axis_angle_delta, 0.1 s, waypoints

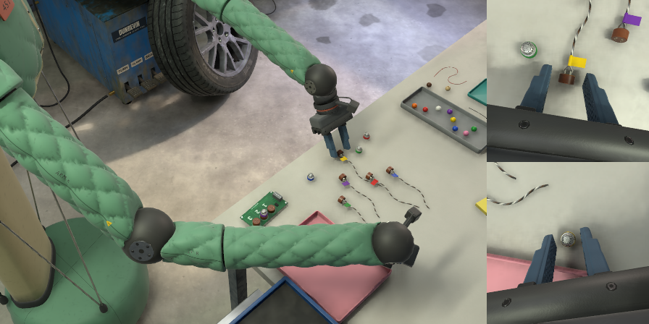R 959 -492 29, 29 41 -87, 81 -59 0, 30. L 926 -150 26, 24 -43 -87, -87 -49 0, 39. Camera 541 -1119 1141, 8 65 -75, 99 -14 -2

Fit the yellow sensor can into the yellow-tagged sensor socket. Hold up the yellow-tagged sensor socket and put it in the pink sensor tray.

right position: 0.2 0.3 -0.7; rotation: 0.19 -0.96 0.23 0.3
left position: 0.2 -0.2 -0.6; rotation: 0.05 0.10 -0.99 0.3; gripper: 3.6
